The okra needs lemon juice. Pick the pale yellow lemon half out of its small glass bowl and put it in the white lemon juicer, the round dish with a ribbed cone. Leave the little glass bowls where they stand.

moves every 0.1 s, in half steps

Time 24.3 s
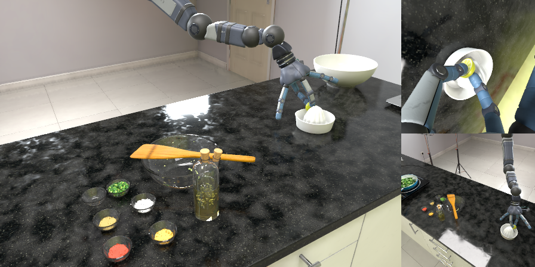C529 R590611500549583473513463408009t500488647i615500628m500513648r384500628e500555549

R499514502
hold
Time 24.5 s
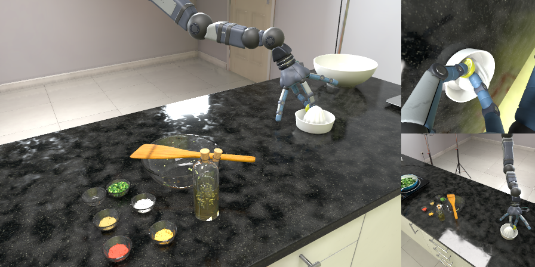C529 R589613500549583473513463408009t500488647i615500628m500513648r384500628e500555549

R500502500
hold
hold
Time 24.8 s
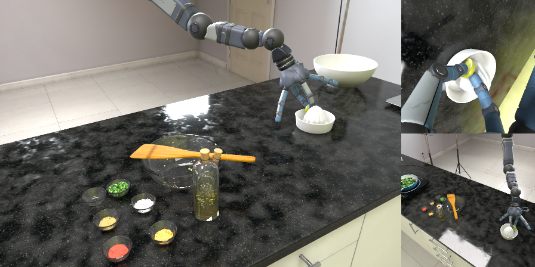C529 R589613500549583473513463408009t500488647i615500628m500513648r384500628e500555549

Rt500496499m500506500
hold
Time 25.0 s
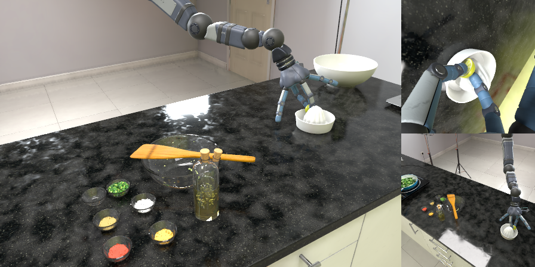C529 R589613500549583473513463408012t500487647i615500628m500515648r384500628e500555549

Rm500506500
Rt500498500m500501498
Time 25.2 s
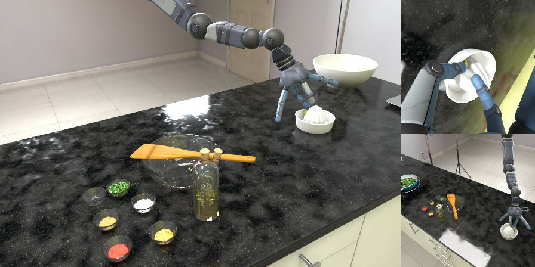C529 R589613500549583473513463408018t500484646i615500628m500518648r384500628e500555549

hold
Rm500499499
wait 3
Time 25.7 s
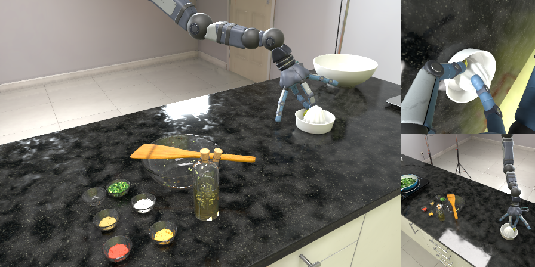C529 R589613500549583473513463408017t500484646i615500628m500518647r384500628e500555549

R500488503
R499474504
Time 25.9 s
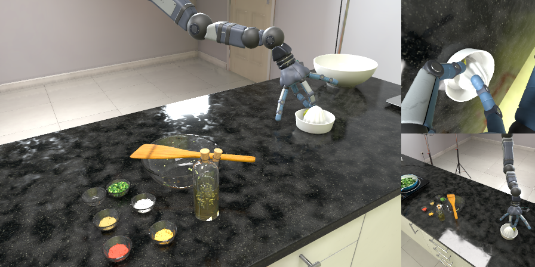C529 R589611501549583473513463408018t500484646i615500628m500518647r384500628e500555549

R499458509
R499448512
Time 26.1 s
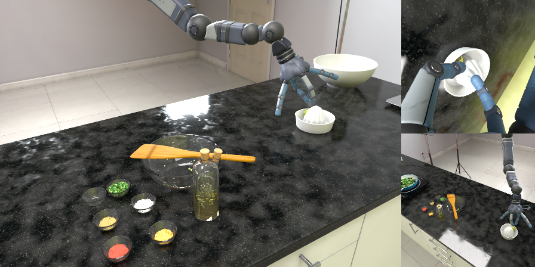C529 R589606502549583473513463408018t500484646i615500628m500518647r384500628e500556550

R498436516
R498434516
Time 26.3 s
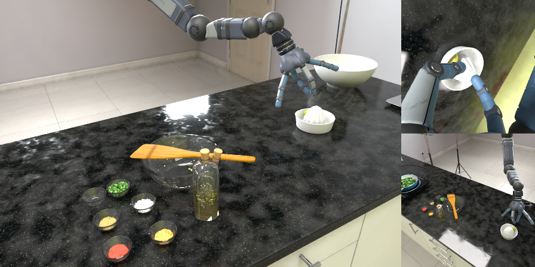C529 R589599503549583473513463408018t500484646i615500628m500518647r384500628e500557551

R499460512
hold
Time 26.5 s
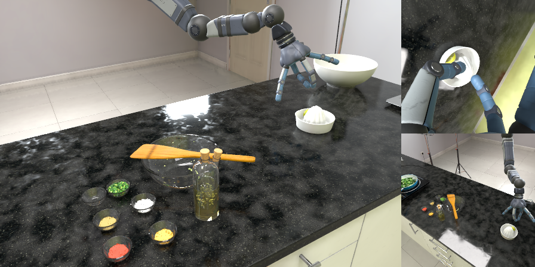C529 R589596504549583473513463408018t500484646i615500628m500518647r384500628e500557552

R500500500
hold
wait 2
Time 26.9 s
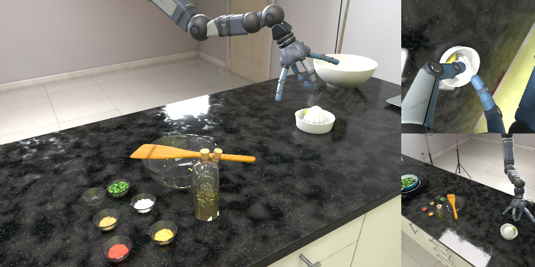C529 R589596504549583473513463408018t500484646i615500628m500518647r384500628e500557552

R483480503496500492500t500474501i434500520m500526500r566500520
R467460508493500485500t500475500m500529500
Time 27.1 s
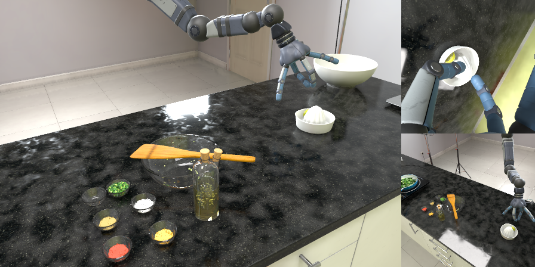C529 R588594504551581472512461409026t500480647i606500635m500521647r394500635e499559553

R451454514492500484500t500472500i447500513m500529500r553500513
R451452514490500486500t500480499i482500499m500520499r518500499
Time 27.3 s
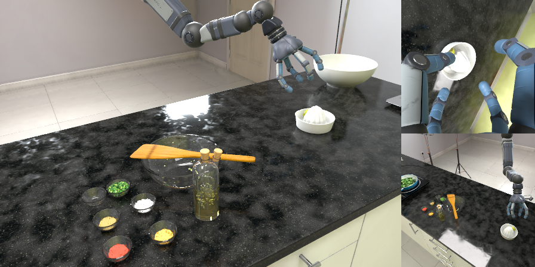C529 R583589506556577470510458410067t500460647i557500648m500542647r443500648e493565555

R457466511494500488500t500483500i501500499m500515500r500500499e473532525
R471476506496500492500t500486500i507500499m500514500r493500499e493514524
